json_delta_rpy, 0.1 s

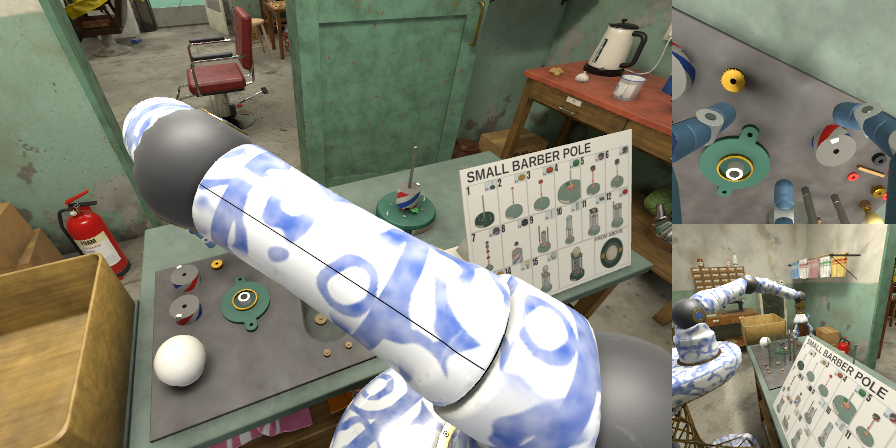R 656 51 96, -4 -12 -99, -33 -94 13, 85, tips 0 -50 147, 44 25 146, -44 25 147. Base. Camera 101 181 589, 61 -44 -66, -59 -80 -1

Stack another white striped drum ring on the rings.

{"arm": {"position": {"x": 5.1, "y": 26.1, "z": -5.7}, "rotation": {"roll": 1.3, "pitch": -0.5, "yaw": 1.6}}}
